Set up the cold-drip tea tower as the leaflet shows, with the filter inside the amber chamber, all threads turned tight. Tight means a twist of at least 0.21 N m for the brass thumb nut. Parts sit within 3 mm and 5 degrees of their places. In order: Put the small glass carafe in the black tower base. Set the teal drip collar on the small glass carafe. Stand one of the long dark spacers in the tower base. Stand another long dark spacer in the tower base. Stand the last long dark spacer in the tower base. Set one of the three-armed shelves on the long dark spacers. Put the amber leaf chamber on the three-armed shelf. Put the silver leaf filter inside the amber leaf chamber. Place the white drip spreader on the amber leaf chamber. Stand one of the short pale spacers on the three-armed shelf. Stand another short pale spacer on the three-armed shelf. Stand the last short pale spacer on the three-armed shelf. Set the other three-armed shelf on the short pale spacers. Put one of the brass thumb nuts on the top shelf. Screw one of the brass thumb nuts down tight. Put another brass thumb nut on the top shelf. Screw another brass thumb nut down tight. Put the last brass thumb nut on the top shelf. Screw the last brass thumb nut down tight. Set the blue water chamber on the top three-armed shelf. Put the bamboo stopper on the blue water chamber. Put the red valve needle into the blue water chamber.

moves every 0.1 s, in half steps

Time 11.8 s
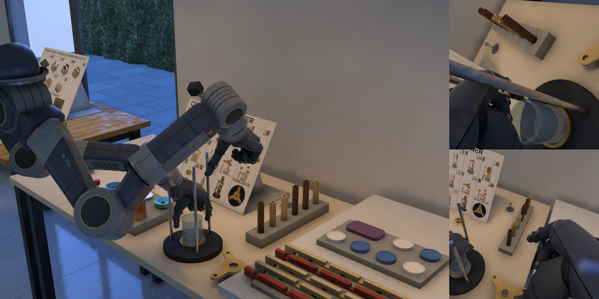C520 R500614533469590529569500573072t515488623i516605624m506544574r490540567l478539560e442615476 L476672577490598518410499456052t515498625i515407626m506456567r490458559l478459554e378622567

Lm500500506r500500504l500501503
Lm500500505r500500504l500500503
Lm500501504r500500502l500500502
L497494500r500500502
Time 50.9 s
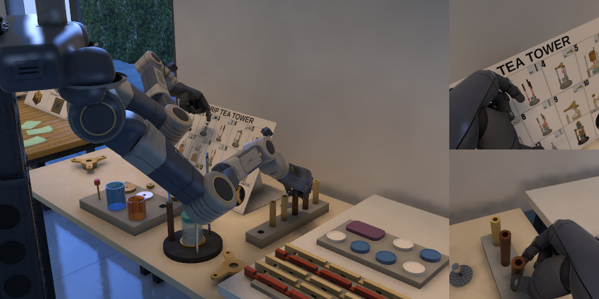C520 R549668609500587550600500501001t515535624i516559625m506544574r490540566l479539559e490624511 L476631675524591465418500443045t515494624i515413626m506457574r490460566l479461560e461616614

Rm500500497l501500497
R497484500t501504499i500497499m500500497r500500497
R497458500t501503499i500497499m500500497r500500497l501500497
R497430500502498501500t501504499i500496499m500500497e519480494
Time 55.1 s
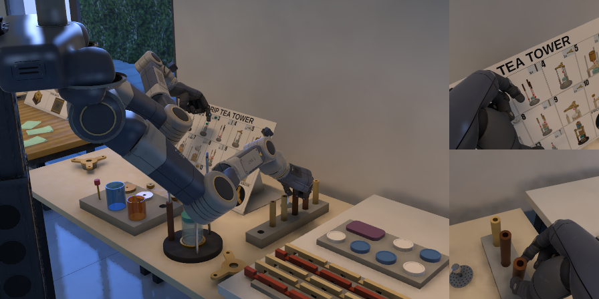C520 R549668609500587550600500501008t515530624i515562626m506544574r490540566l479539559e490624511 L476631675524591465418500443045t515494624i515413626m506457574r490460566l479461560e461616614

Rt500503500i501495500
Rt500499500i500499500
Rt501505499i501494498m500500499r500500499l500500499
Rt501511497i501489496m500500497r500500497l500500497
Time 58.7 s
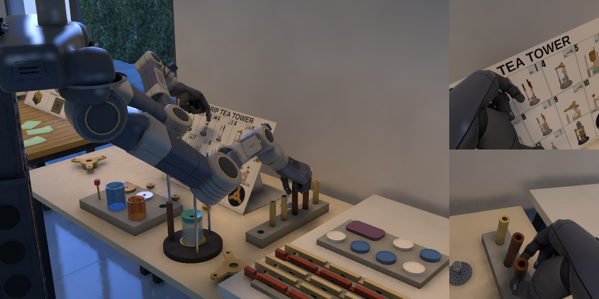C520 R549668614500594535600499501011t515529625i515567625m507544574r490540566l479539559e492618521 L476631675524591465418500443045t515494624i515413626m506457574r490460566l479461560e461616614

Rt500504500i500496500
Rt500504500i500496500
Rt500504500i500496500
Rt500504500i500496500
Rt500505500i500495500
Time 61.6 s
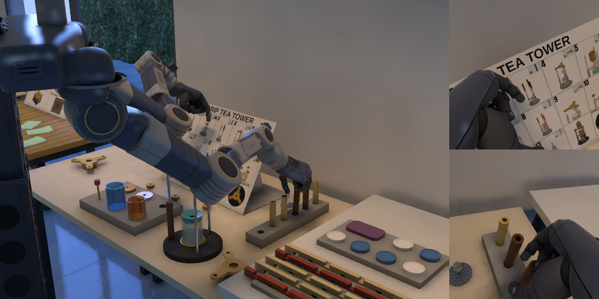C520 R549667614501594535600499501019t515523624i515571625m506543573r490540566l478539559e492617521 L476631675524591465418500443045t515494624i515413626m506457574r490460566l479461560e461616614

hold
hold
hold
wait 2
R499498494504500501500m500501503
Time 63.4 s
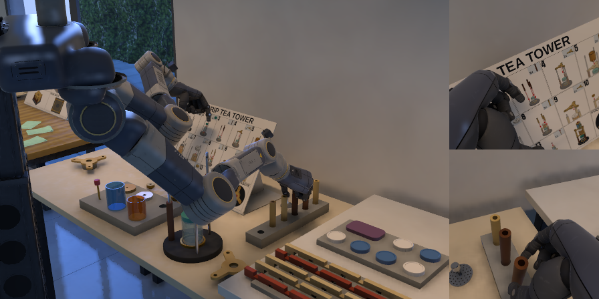C520 R549669609499587550600500501020t515522624i515571625m506544574r490540566l478539559e489625511 L476631675524591465418500443045t515494624i515413626m506457574r490460566l479461560e461616614

hold
hold
hold
hold
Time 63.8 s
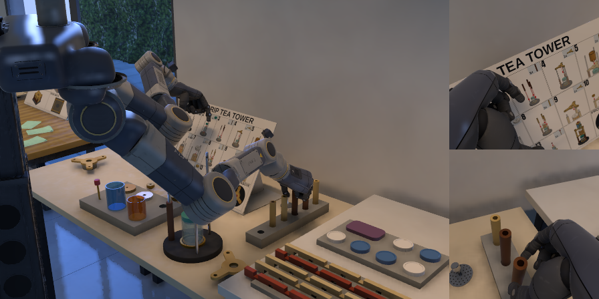C520 R549669609499587550600500501020t515522624i515571625m506544574r490540566l478539559e489625511 L476631675524591465418500443045t515494624i515413626m506457574r490460566l479461560e461616614

hold
hold
hold
hold
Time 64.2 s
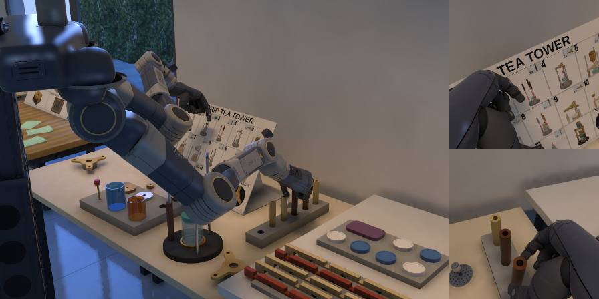C520 R549669609499587550600500501020t515522624i515571625m506544574r490540566l478539559e489625511 L476631675524591465418500443045t515494624i515413626m506457574r490460566l479461560e461616614

hold
hold
hold
hold
hold
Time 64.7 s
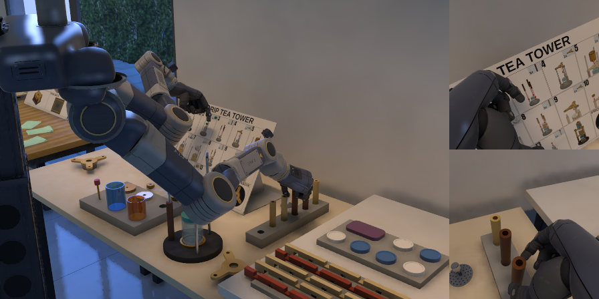C520 R549669609499587550600500501020t515522624i515571625m506544574r490540566l478539559e489625511 L476631675524591465418500443045t515494624i515413626m506457574r490460566l479461560e461616614

R498494499t500501500i500499500
R498490499t500505500i500496500
hold
Rt500504500i500496500
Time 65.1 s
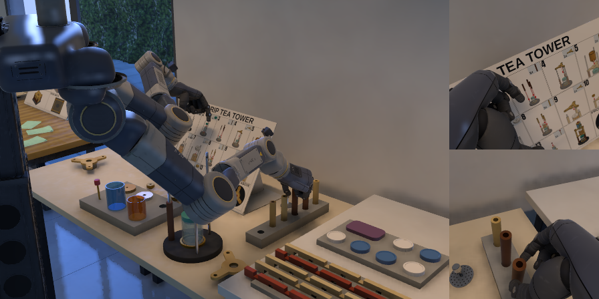C520 R549668609499587550600500501014t515527624i515568625m506543574r490540566l478539559e489624511 L476631675524591465418500443045t515494624i515413626m506457574r490460566l479461560e461616614

Rt500504500i500496500
Ri500496500
Rt500504500i500496500
Rt500504500i500495500
Ri500495500
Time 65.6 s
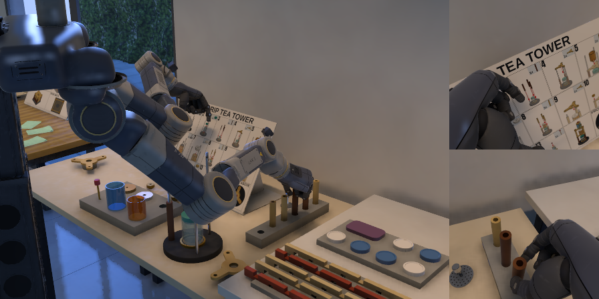C520 R549668609499587550600500501007t515531624i515563625m506543574r490540566l478539559e489624511 L476631675524591465418500443045t515494624i515413626m506457574r490460566l479461560e461616614

Rt500504500i501495500
Rt500500499i500499500
Rt501505499i501496499m500500499r500500499
Rt501508497i501492497m500500497r500500497l501500497
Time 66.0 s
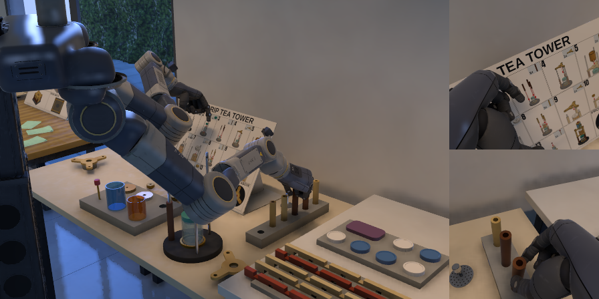C520 R549668609499587550600500501005t515532624i516561626m506543574r490540566l478539559e489624511 L476631675524591465418500443045t515494624i515413626m506457574r490460566l479461560e461616614

hold
Rt500508498i501492497m500500497r500500497
Rm500500497r500500497l501501498
Rm500500497l501501498
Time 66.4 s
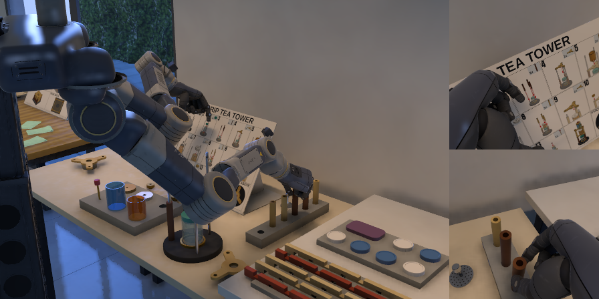C520 R549668609499587550600500501004t515532624i516560625m506544570r490540562l479540556e489624511 L476631675524591465418500443045t515494624i515413626m506457574r490460566l479461560e461616614

Rt501509498i501493498m500500497r500500497l500500498
Rm500500497r500500497l500500498
hold
Ri501492498m500500497r500501497l500501498
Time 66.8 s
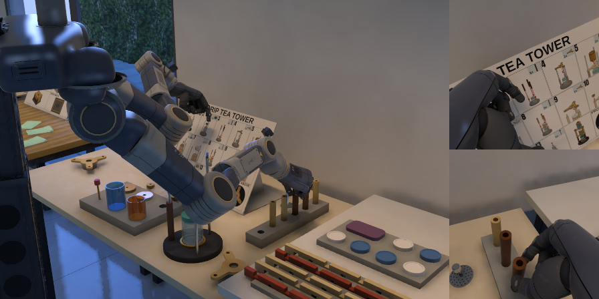C520 R549668609499587550600500501004t515533624i516560625m507544567r490540559l479540553e489624511 L476631675524591465418500443045t515494624i515413626m506457574r490460566l479461560e461616614

hold
Rm500500497l500501498
hold
R497494498m500501498r500501499l500501499
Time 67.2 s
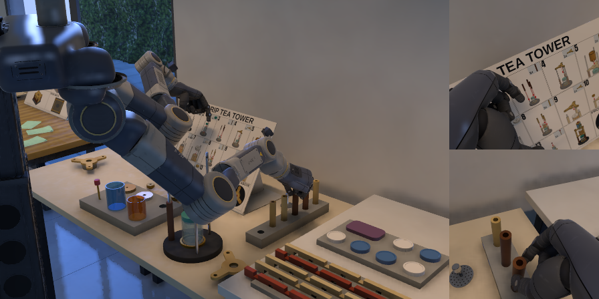C520 R549668609499587550600500501004t515533624i516560625m507544564r490541557l478541551e489624511 L476631675524591465418500443045t515494624i515413626m506457574r490460566l479461560e461616614

R497472498
R498446499e517482497
R497420498500496500500r499502499e525474493
R493404495500490500500e526474491
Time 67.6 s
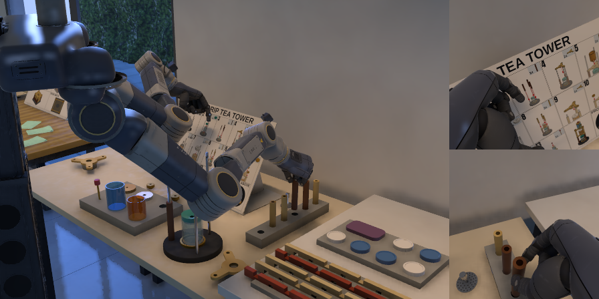C520 R548654609498587550600500503004t515533624i515560625m507545563r490542556l478542551e492622510 L476631675524591465418500443045t515494624i515413626m506457574r490460566l479461560e460616614

R481400492500482500500e524476483
R467404488500472500500
R450414481500466500500
R439426479500464500500
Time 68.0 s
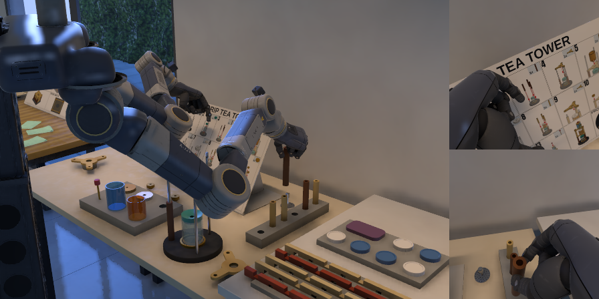C520 R540635606488587549597500524004t515533624i515560625m507545563r490543556l478542551e496618505 L476631675524591465418500443045t515494624i515413626m506457574r490460566l479461560e461616614

R432438478500462500500
R430444477499462502500e511488471
R432446478499464502500e511486474
R432448478502464501500e510486480
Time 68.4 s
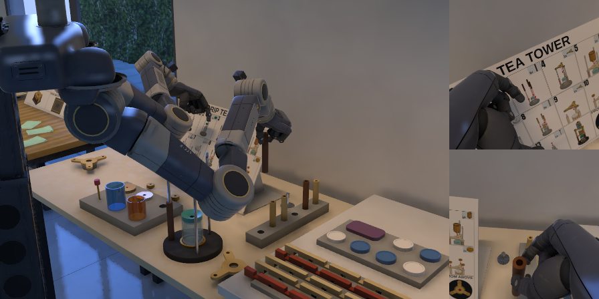C520 R525623602476587543587500549004t515533624i515560625m507545563r490543556l478542551e498616498 L476631675524591465418500443045t515494624i515413626m506457574r490460566l479461560e461616614

R432448478502464501500
R432448478500462500500
R431446480499462502500
R429444479499464502500
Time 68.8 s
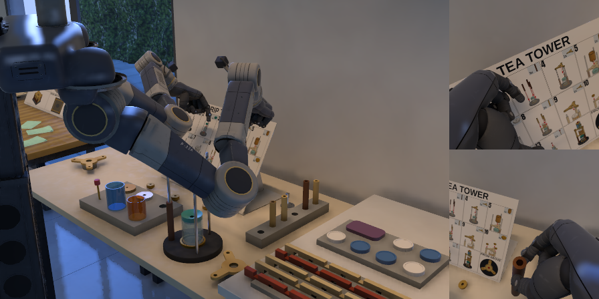C520 R509611597465587535570500571004t515533624i515560625m507545563r490543556l478542551e500613496 L476631675524591465418500443045t515494624i515413626m506457574r490460566l479461560e461616614

R425442478502464501500
R423442477502464501500e515474503
R427450478499470502500e515474503
R435460481499476502500e511478508
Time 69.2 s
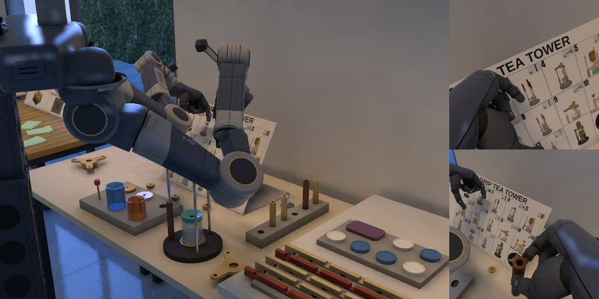C520 R493600592458587526551500586004t515533624i515560625m507545563r490543556l478542551e503608496 L476631675524591465418500443045t515494624i515413626m506457574r490460566l479461560e461616614

R449482486502484501500
R464502489502492501500
R480508493
Rt502508498
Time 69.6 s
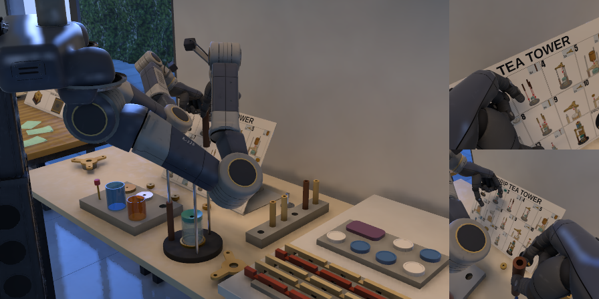C520 R487600590456587524547499588004t515533624i515560625m507545563r490543556l478542551e503608496 L476631675524591465418500443045t515494624i515413626m506457574r490460566l479461560e461616614

hold
hold
R500500497
R500502493
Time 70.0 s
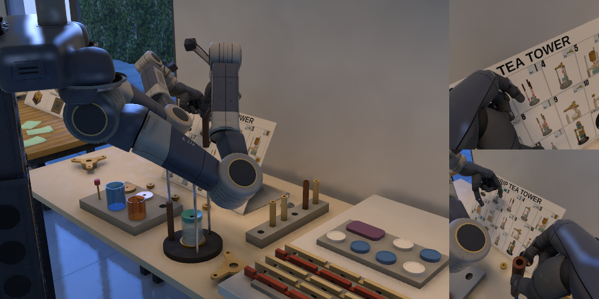C520 R487600590456586524547500588004t516533624i516560625m507545563r490543556l478542551e503608496 L476631675524591465418500443045t515494624i515413626m506457574r490460566l479461560e461616614

R501502488502500501500
R499502487
R498504489
R499506492
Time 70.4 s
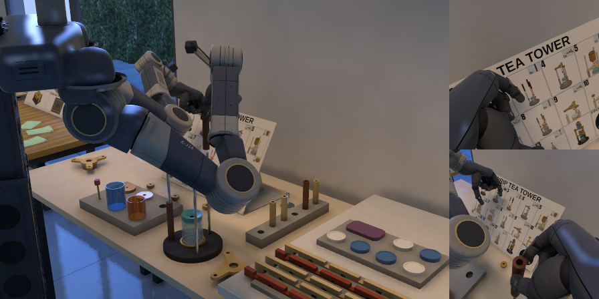C520 R487601588455586524547499588004t516533624i516560625m507545563r490543556l478542551e502610494 L476631675524591465418500443045t515494624i515413626m506457574r490460566l479461560e461616614

R499508494
R500510497
R498510499
R498508499
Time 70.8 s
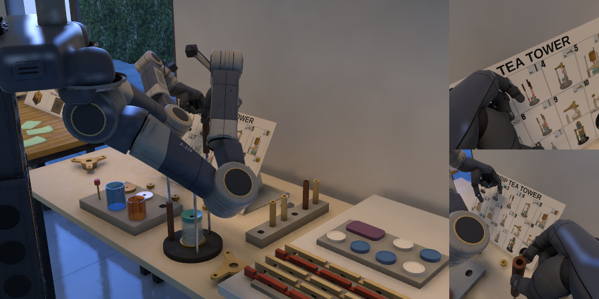C520 R487603588455586524547499589004t516533624i516560625m507545563r490543556l478542551e501612493 L476631675524591465418500443045t515494624i515413626m506457574r490460566l479461560e461616614

R498508499
R498510499
R498508499
hold
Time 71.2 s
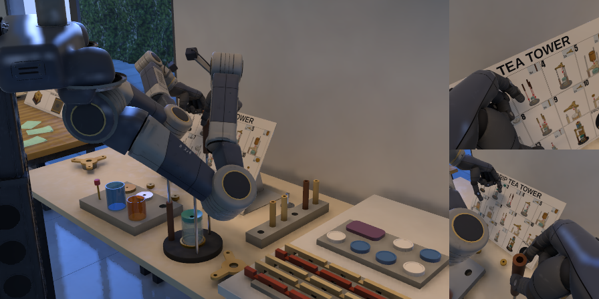C520 R488605588455586524547499588004t517533624i516560625m507545563r490543556l478542551e500613493 L476631675524591465418500443045t515494624i515413626m506457574r490460566l479461560e461616614

hold
R497500498
Rt499508498
R497494498
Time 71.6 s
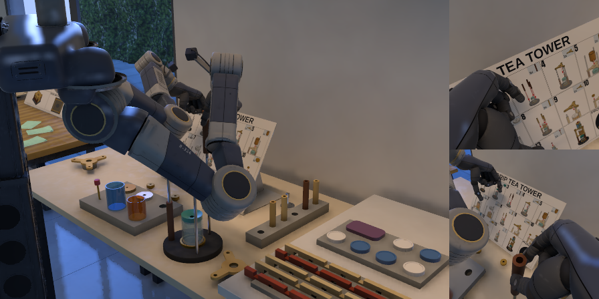C520 R487605587455586524547499588004t516533624i516560625m507545563r490543556l478542551e500613493 L476631675524591465418500443045t515494624i515413626m506457574r490460566l479461560e461616614

R498484499
R498482499
hold
hold
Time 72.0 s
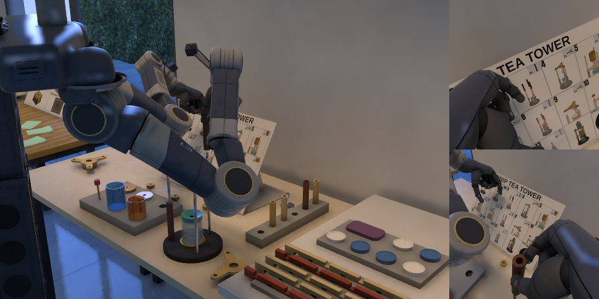C520 R487602588455586524547499588004t515533624i516560625m507545563r490543556l478542551e501611493 L476631675524591465418500443045t515494624i515413626m506457574r490460566l479461560e461616614

hold
R498502499503500500500
R498504499
R500508497502500501500
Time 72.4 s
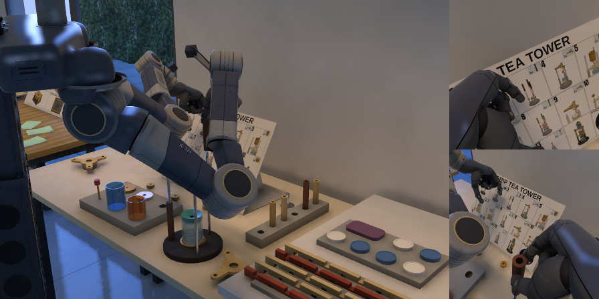C520 R487603588455586525547498588004t515533624i516560625m507545563r490543556l478542551e500612493 L476631675524591465418500443045t515494624i515413626m506457574r490460566l479461560e461616614

R498508496
R497508498
R498508499
R498508499
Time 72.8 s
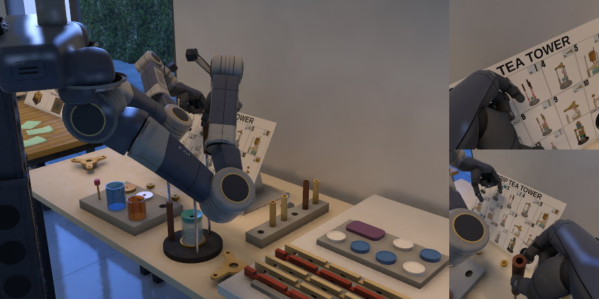C520 R488605587455585525547498588004t515533624i516560625m507545563r490543556l478542551e499614492 L476631675524591465418500443045t515494624i515413626m506457574r490460566l479461560e461616614

R498508499
R497506498
hold
hold
hold
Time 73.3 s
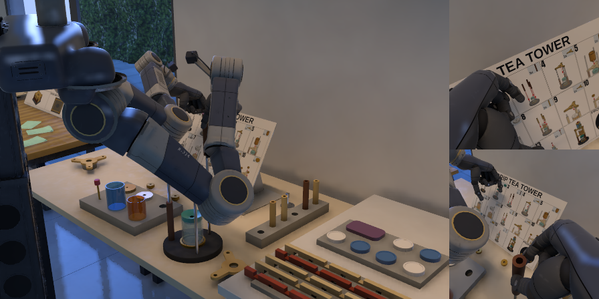C520 R487606587455585525547498588004t515533624i516560625m507545563r490543556l478542551e498615492 L476631675524591465418500443045t515494624i515413626m506457574r490460566l479461560e461616614

R498522499
R498546499
R498562499e467538481
R498574499e461540479
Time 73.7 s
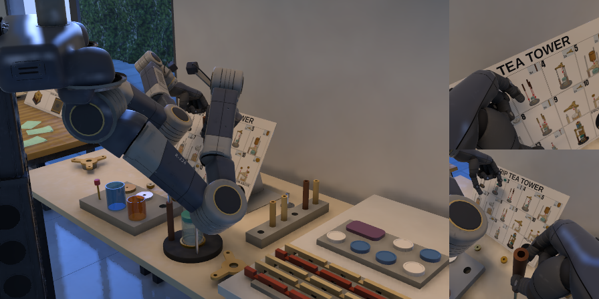C520 R487615587455585525546499589004t515533624i516560625m507545563r490543556l478542551e494621490 L476631675524591465418500443045t515494624i515413626m506457574r490460566l479461560e461616614

R498578499e454544482
R498578499e452542485
R498578499e452540485
R500578497
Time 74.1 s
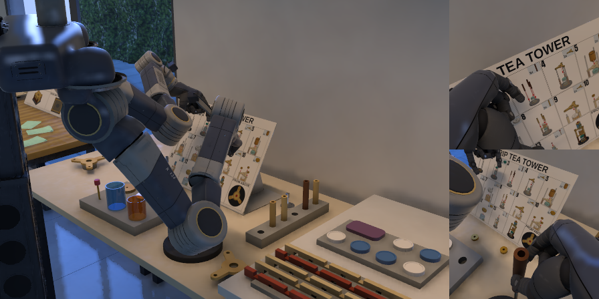C520 R487632588454585525546498589004t515533624i516560625m507545563r490543556l478542551e483630486 L476631675524591465418500443045t515494624i515413626m506457574r490460566l479461560e461616614

R500578497
R500578497
R498578499
R498576499
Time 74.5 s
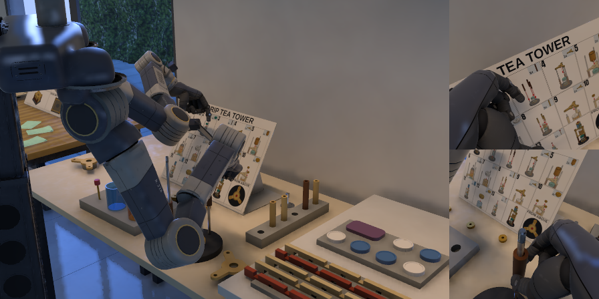C520 R487650588454585525546498589004t515533624i516560625m507545563r490543556l478542551e472637485 L476631675524591465418500443045t515494624i515413626m506457574r490460566l479461560e461616614

R500566497e471512496
R500554497
R498542499
R498532499
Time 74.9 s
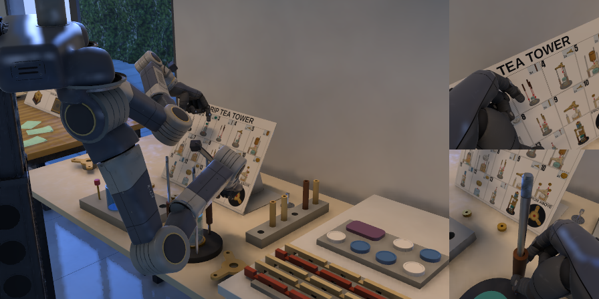C520 R487662588454585525546498589004t515533624i516560625m507545563r490543556l478542551e465640484 L476631675524591465418500443045t515494624i515413626m506457574r490460566l479461560e461616614

R500522497498500499500
R500516497
hold
hold
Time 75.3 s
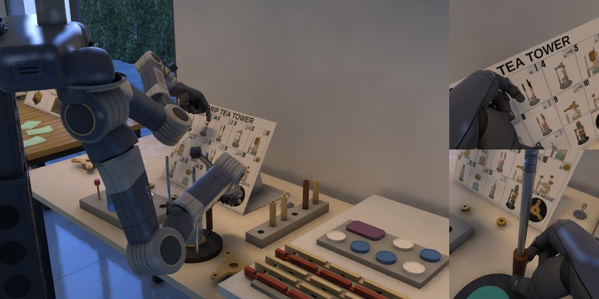C520 R487666588455586525546499589004t515533624i516560625m507545563r490543556l478542551e464641484 L476631675524591465418500443045t515494624i515413626m506457574r490460566l479461560e461616614

hold
Rt501504499i501496499
Rt500499500i500499500
Rt500498500i500502500
R498500499t500497500i500503500
R498500499t500497500i500504500
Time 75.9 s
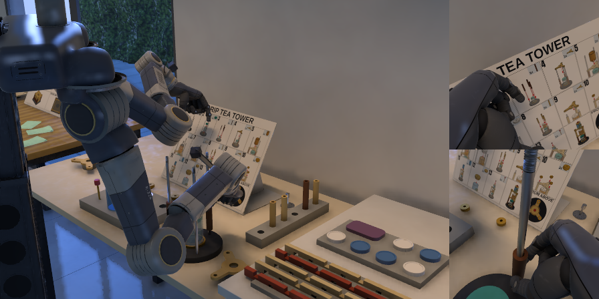C520 R487666588455586525546499589008t515531625i516562626m507545563r490543556l478542551e464641484 L476631675524591465418500443045t515494624i515413626m506457574r490460566l479461560e461616614

Rt500493500i499507500m500500502r500499502l500499501
Rm500497504r501496503l500500503
Rt500496500m500500505r500499505l500499503
Rm500500504r500499504l501498506
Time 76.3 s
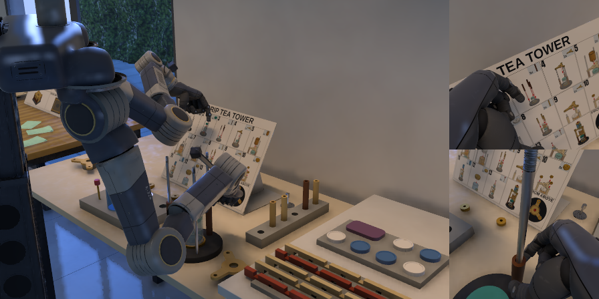C520 R487666588455586525546499589016t515524625i515569626m507543566r490540559l478541553e464641484 L476631675524591465418500443045t515494624i515413626m506457574r490460566l479461560e461616614

Rm500501507r500502505
Rr500499505l500500503
Rm499500505r500499504l500500502
hold
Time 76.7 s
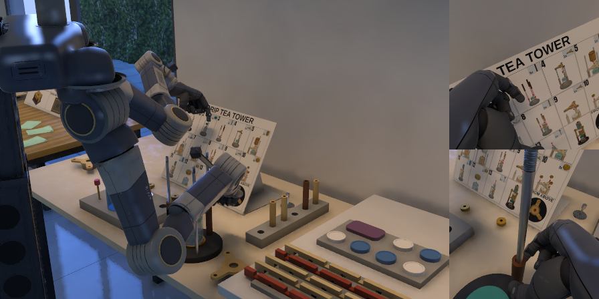C520 R487666588455586525546499589017t515524625i515569626m506544573r490540565l478540558e464641484 L476631675524591465418500443045t515494624i515413626m506457574r490460566l479461560e461616614

Rr500500501l501499502
Rm500500501
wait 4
R498486499
R498464499
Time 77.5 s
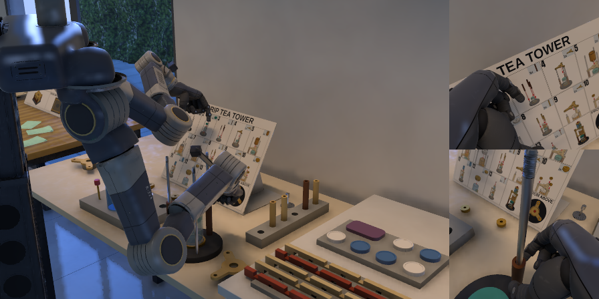C520 R487664588455586525546499589017t515524625i515569626m506544574r490540566l479539560e464641484 L476631675524591465418500443045t515494624i515413626m506457574r490460566l479461560e461616614

R498442499
R498422499
R500410497
R498406499e559468503
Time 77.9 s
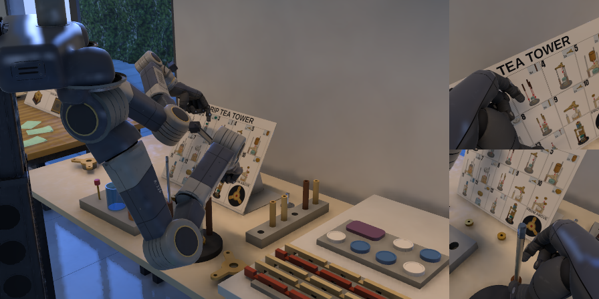C520 R488647588455586525547499588017t515524625i515569626m506544574r490540566l479539560e472637485 L476631675524591465418500443045t515494624i515413626m506457574r490460566l479461560e461616614

R498404499e564462506
R498404499e563458511
R498408499e560458513
R498416499e553458516
